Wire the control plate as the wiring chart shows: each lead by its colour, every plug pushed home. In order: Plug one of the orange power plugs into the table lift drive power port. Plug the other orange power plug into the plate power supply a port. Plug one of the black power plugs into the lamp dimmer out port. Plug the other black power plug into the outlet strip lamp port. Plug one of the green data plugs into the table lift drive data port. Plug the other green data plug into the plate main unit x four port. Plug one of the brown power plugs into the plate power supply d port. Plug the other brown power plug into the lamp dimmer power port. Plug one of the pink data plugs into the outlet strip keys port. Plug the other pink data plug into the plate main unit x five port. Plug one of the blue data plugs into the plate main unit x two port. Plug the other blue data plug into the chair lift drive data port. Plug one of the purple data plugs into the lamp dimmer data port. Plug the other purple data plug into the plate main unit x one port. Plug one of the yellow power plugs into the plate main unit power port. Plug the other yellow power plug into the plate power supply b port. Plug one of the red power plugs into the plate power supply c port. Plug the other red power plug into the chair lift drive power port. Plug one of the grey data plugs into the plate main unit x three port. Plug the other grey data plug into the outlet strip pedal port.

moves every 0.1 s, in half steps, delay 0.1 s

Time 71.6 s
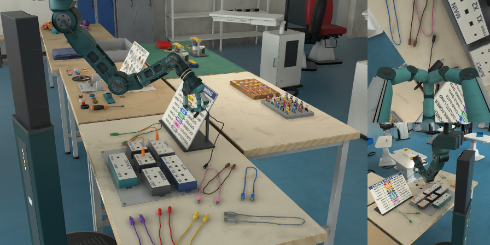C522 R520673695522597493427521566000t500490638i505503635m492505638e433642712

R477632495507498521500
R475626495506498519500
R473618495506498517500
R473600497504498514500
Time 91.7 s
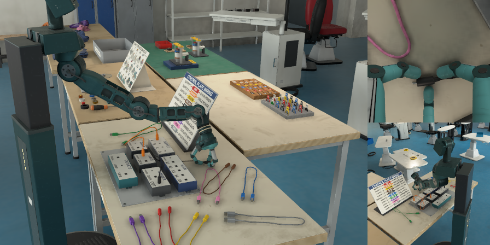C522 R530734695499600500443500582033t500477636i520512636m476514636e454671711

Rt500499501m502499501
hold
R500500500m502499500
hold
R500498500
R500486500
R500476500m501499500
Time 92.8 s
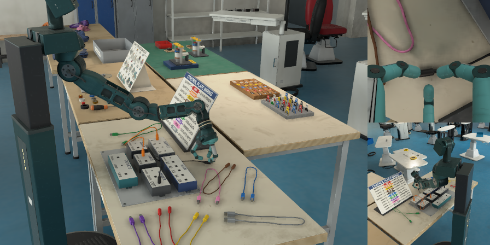C522 R530727695499600500443500582031t500476637i520512636m479512636e454671711

R500482500
R500492500
hold
hold
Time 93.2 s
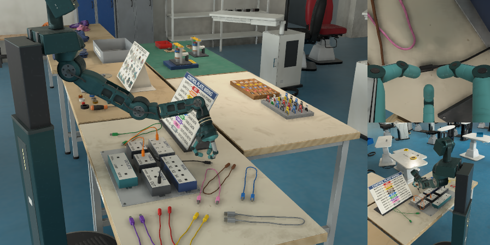C522 R530724695499600500443500582031t500476637i520512636m480512636e455671711

R517480506515514490500t500502500i499499500m502499500
R535458510531530478500t500502499i497498499m503498499
R550440512541542471500t500502500i499499500m501499500
R552436516547548470500t500502499i497498499m503498499
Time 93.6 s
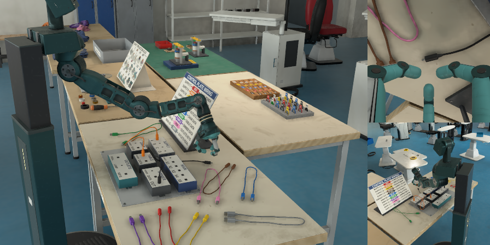C522 R535718697510599513455493589027t500477636i519511636m481511636e455669709

R555432517549550470500t500501500i500500501m499500500
R555432517549548470500
R555434517549548470500
R555432517551548469500
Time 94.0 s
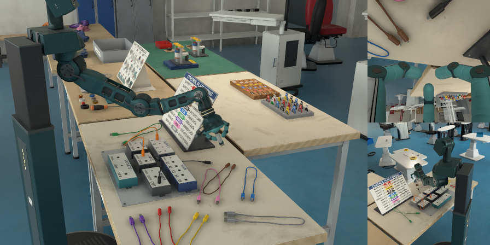C522 R547704701540584537483467593026t500479636i518510637m481511636e458665704

R554430515551548469500
R555428517551548469500
R555430517551548471500
R553430518551546471500
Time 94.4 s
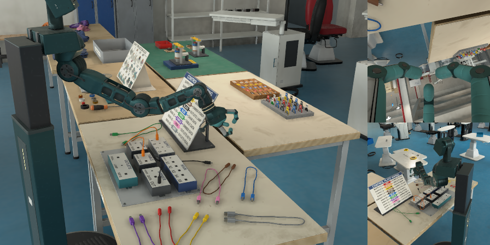C522 R560688705570556543503436577027t500479636i518511637m481511636e458664702

R549430518549544472500
R540436517547540474500
R523460509530526484500
R508486501
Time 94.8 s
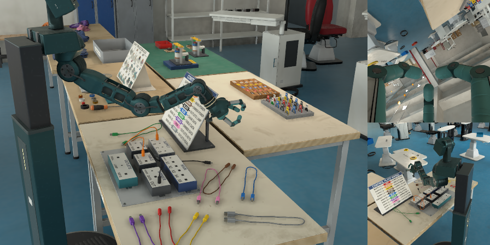C522 R570674708590528534509413549027t500479636i518511637m481511636e458665704

hold
R500500500
R500498500
R500492500
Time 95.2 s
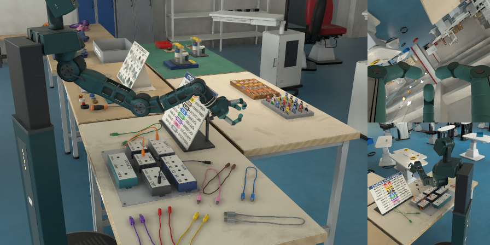C522 R570673708591526532509412547027t500479636i518511637m481511636e458665704

R500480500e500484500
R500466500e500470500
R500454500e500460500
R498456500e500462500
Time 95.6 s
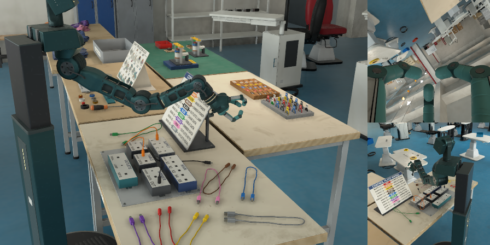C522 R570668708591526532509412547027t500479636i518511637m481511636e458661704

R498460500e500464500
R500466500e498466500
R500466500e498466500
R500466500e498466500
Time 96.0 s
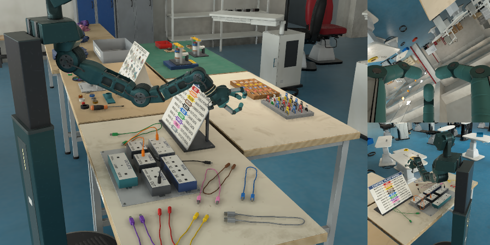C522 R570659708591526532509412547027t500479636i518511637m481511636e458653704

R500466500e498466500
R500466500e498466500
R500466500e498464500
R500464500e498462500
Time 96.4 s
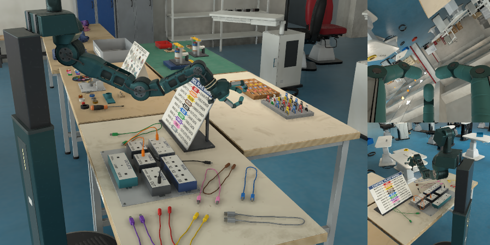C522 R570652708591526532509412547027t500479636i518511637m481511636e458646704

R500460500e498460500
R500458502e498460500
R500460502e498462500
R500464500e498464500
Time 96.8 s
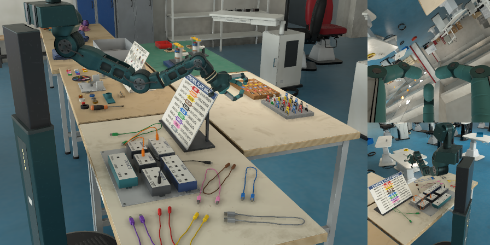C522 R570643708591526532509412547027t500479636i518511637m481511636e458638704

R500470500e498466500
R500480500e496474501
Re496486501
hold
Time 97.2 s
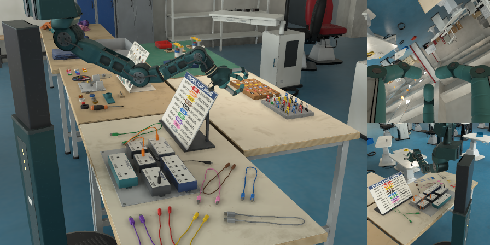C522 R570638708591527532509412547027t500479636i518511637m481511636e458631704

hold
R500498500
hold
R498508498504504501500
R493532491515512504500
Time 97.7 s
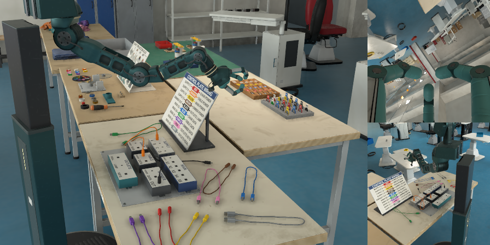C522 R570638708591527532509412547027t500479636i518511637m481511636e458630704

R486562484528522511500
R479586476538530515500
R472604473547538518500
R464620472553546521500
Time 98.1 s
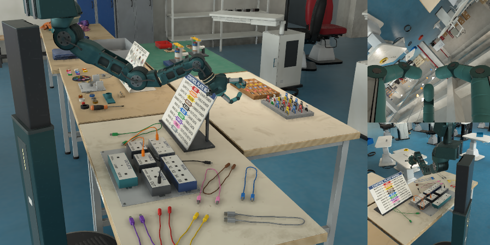C522 R568650705593528524520407529027t500479636i518511637m481511636e455635703

R458626473556550525500
R452624474556552525500
R447622477556554527500
R441620479554554527500
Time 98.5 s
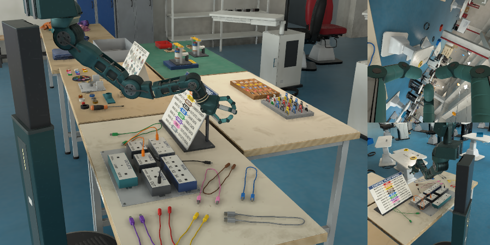C522 R559676698592538504538410481027t500479636i518511637m481511636e448645702

R437616484552554528500
R432614490552556528500
R431608499550556528500
R430602505548554528500
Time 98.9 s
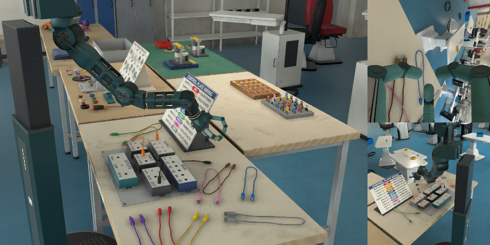C522 R546701694581558487537434434027t500479636i518511637m481511636e441652702

R437590508541548525500
R447574509533540520500
R463552507524530515500
R480526503
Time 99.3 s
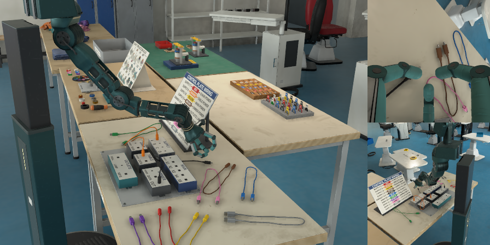C522 R532721695563576482518463409027t500479636i518511637m481511636e436656702

R496506501502504502500
hold
R500498502500500500500
hold
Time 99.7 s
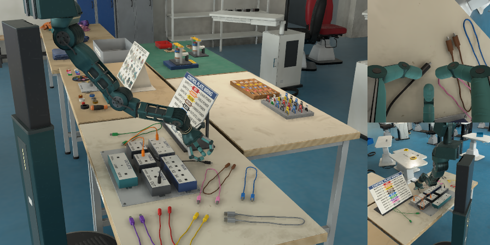C522 R530725696559579481512469406027t500479636i518511637m481511636e435657702

hold
R500514498500492500500
R502530498502484500500
R500532498
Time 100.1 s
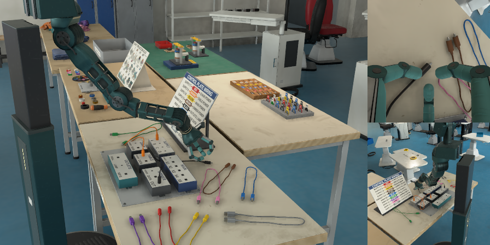C522 R530725696559579483514469406027t500479636i518511637m481511636e436656702

R500522500500494500500
R498518500
R500514500t500502500i497498499m502499500
R500512500t500505500i495497499m504498500
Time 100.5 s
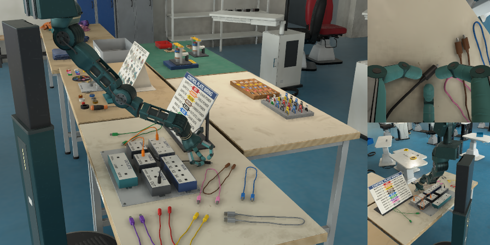C522 R530731696560579487520469407027t500479636i518511637m481511636e440653700

Ri495497500
Rt500504500i496498500
Rt500503500i496498500m503498500
R498510502t500503500i496497500m503498501
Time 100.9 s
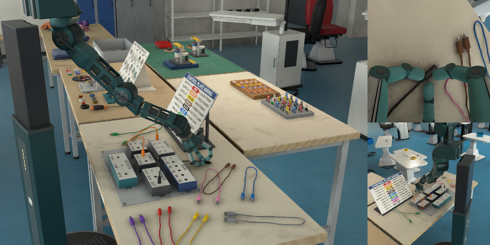C522 R530731696560579487520469407017t500484636i514508637m484509636e442651699

Rt500504500i496498500
Rt500504500i496498500m503498501
Rt500499500i500500499m504498501
Rt500501499i498499499m501499499
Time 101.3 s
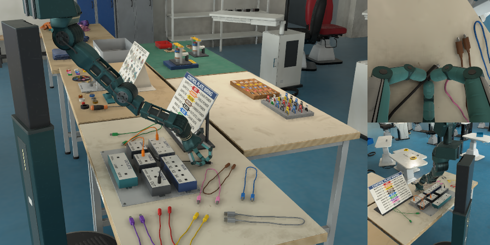C522 R530731696560579486520469407010t500487637i510506637m487508636e442651699

Rt500502498i496497497m504498497
Rt500503498
hold
hold
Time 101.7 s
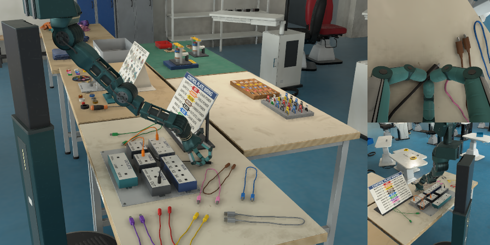C522 R530731695560579486520469407008t500487636i509505635m488507635e442651699

Ri498499500
R498512502
hold
R496514502
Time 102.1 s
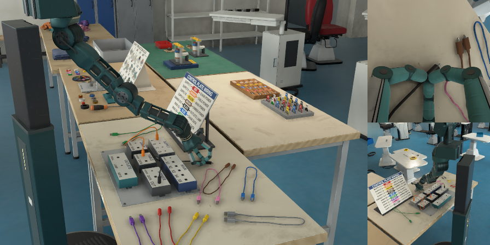C522 R530731696560579487520469407006t500488635i508504634m489507635e442651699

R496516502
hold
hold
hold
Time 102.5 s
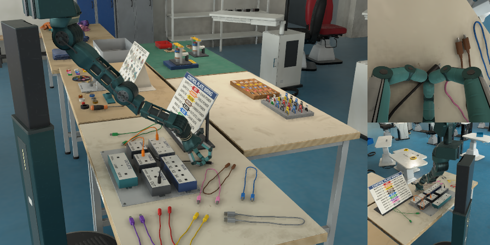C522 R530731696561578486520468407006t500488635i508505633m489506635e443650699

Ri499500502
R496510502
R496500502
R496486502
R498472500m502498498
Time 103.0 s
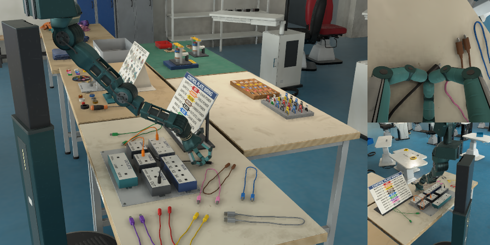C522 R530731696560579487520469407006t500488635i508505635m489507636e441651700

R498460500t500503498i497498498m503497498
R496460501t500503499i496498497m503498498
R498474500t500503499i495497496m503498498
Rt500502503i498499502m501499503
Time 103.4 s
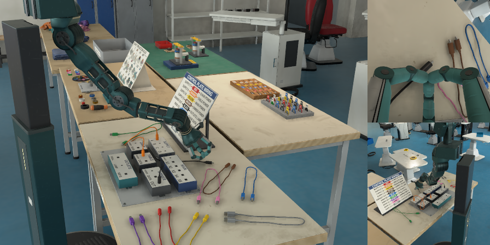C522 R530724696560579487520469407001t500490634i506504634m492505633e437656700

Rt500502502m501499503
Rt500503502m502499503
Rt500497500i504502500m498501501
Rt500491500i509505499m493504500
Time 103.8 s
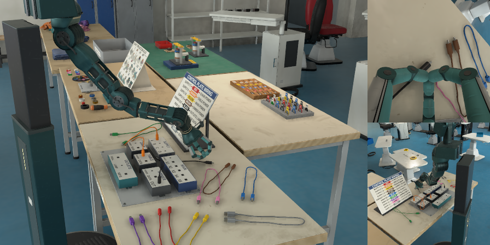C522 R530723696560579487520469407000t500491637i507504638m492505637e436656701

Rt500487499i512507498m489506499
Ri510506500
hold
hold
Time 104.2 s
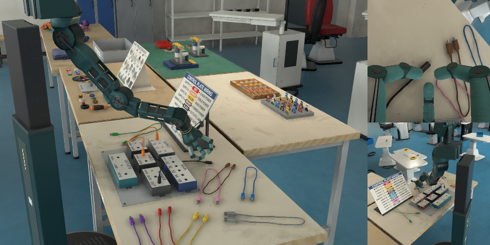C522 R530723696560579487520469407024t500479636i518510636m483510636e436656701

hold
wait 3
R504506501500502498500
R506510501500504498500
R504508501500504500500
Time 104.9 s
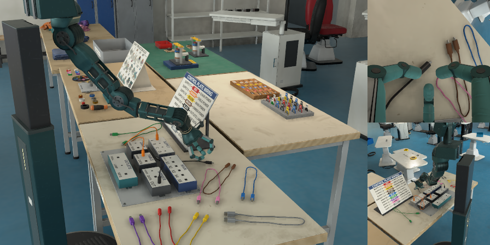C522 R530724696560579486519469407027t500478636i519511637m481511636e436656701

hold
hold
hold
R502514502500498500500
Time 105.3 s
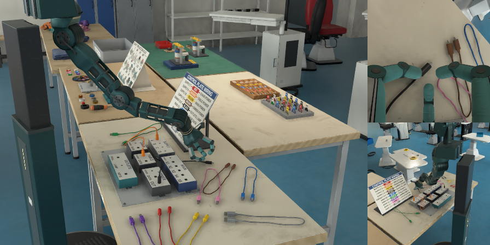C522 R531725696560579485518469407027t500478636i519511637m481511636e437655701

R502528502
R502530500500498500500
R500524500
R500518500
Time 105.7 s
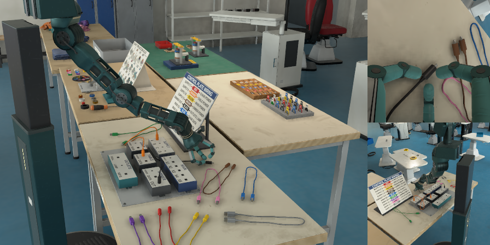C522 R531730696560579486519469407027t500478636i519511637m481511636e440653700

R500514500t500504500i497498500m502499500
R498512500t500506500i495497499m504498500
hold
Rt500504500i495497500m504498501
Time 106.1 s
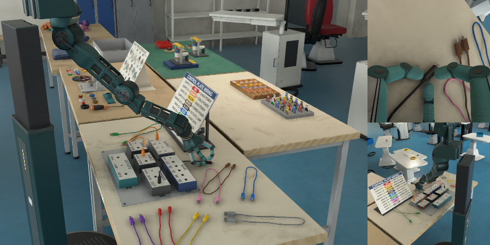C522 R531731696560578486519469407021t500482636i516509636m483510636e443649699

Rt500503500i496498500m503498500
Rt500503501i496498501m503498501
Rt500504500i496497500m503498501
Rt500504500i496497500m503498501
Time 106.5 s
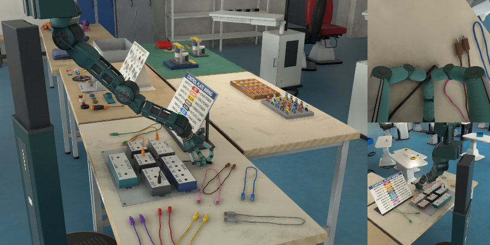C522 R531731696560579486519469407011t500486637i511507637m487507636e443649699

Rt500500499i499499499m500500499
Rt500502498i496498497m504498497
Rt500502498i496498497
hold
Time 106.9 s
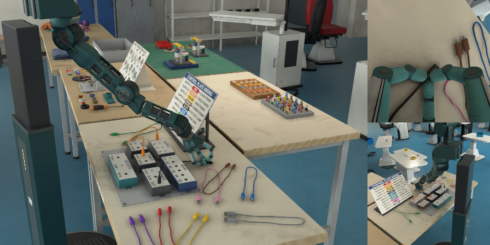C522 R531731696560578486519469407009t500488636i510506635m488507636e443649700

R498510502
R498512502
Ri499499501
R496514502
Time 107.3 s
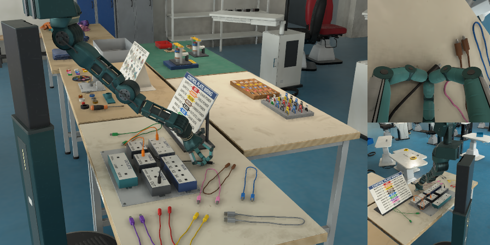C522 R531731696560578486519468407006t500488636i508505634m489507635e444648699

R496516502
Rt500502498
Ri500500501
hold
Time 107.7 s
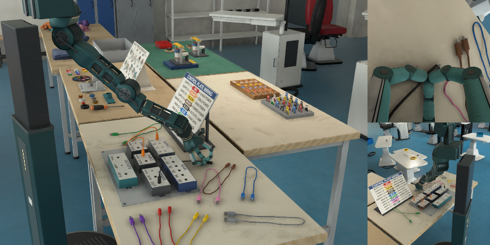C522 R532732696561578485519468407006t500488636i508505634m489506635e445647699

Ri500500502
R497508504i499499502
R497500504t500503498m503498498
R498486502t500504497i498499501m504497497
R498472500i498498500m505496496
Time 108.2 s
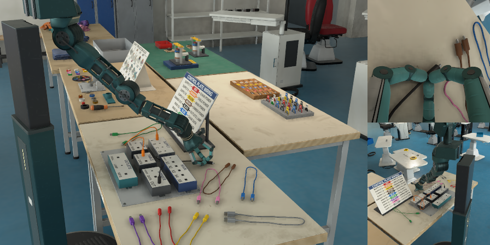C522 R531731696560579486519469407006t500488636i508505634m489507635e443650700

R498460500t500506496i496497498m507495495
R496460501t500502499m503498498
R498474500t500503499i497498498m504497498
Rt500504498i496498497m505497497
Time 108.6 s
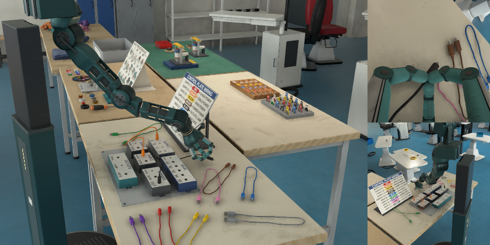C522 R531724696560579486519469407003t500489635i506503634m490506635e438655701

hold
Rt500504498
Ri497498498
R494488487494486499500t500505498m506497496
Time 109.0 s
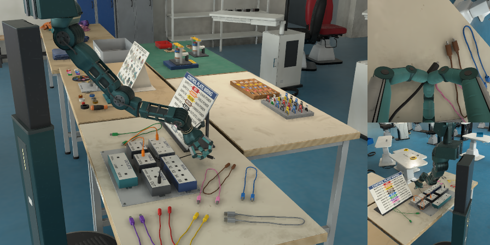C522 R531724696560579486519469407002t500490635i505503634m490506635e437655701

R483472464480464501500
R470460441470446502500
R460452426464436503500t500505497i495497497m507496495
R449452416460432503500t500506496i494497496m508495494
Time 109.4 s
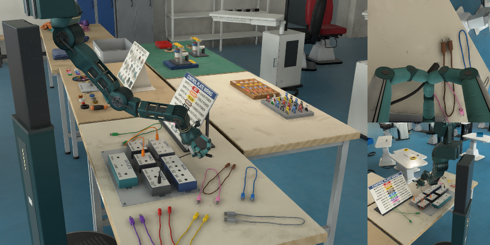C522 R528718690563577490539458418002t500490636i505503634m490506636e436656698

R438454411458430503500t500507496i493496495m509495494
R428464410456432506500t500508495m510494493
R422472409456434506500i492496494
R414482410458436505500
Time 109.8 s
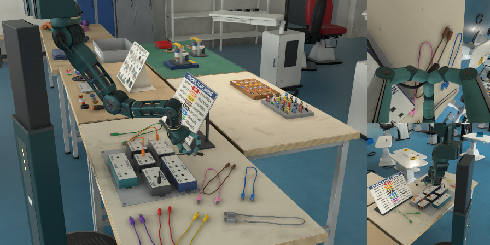C522 R516709672564577499570441461002t500490636i505503634m490506636e431658691

R408490413461438507500
R403494418461440511500
R397492420462442517500
R391490423465444523500
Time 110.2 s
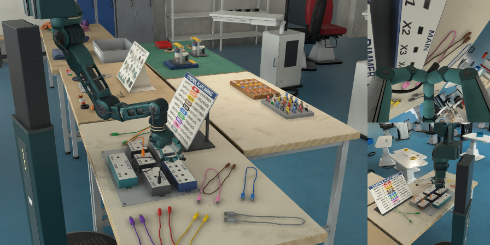C522 R497706654560580505579440513001t500490636i505503634m490506636e422662687

R386490428468450530500
R382496430473456538500
R381506434477462543500
R388518446482466547500
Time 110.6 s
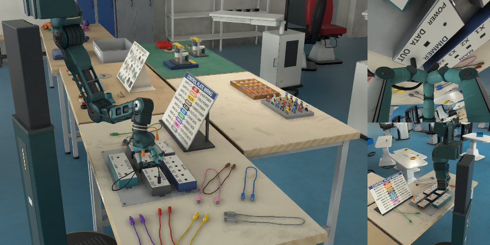C522 R474705638540591505577463553001t500490636i505503634m490506636e415665685

R402534462488470546500
R419544478491474539500
R438544492494478533500
R460540501497486523500
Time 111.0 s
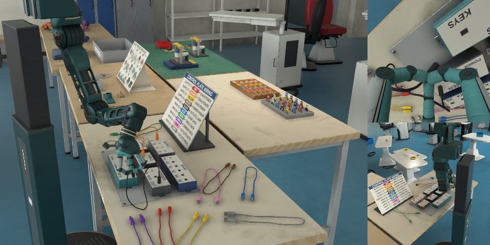C522 R452711629510599501569492572001t500490636i505503634m490506636e411667685

R480534504t500506497i495497497m507496495
R493526507498498502500
R495516511t500506496
R496504515m508496494
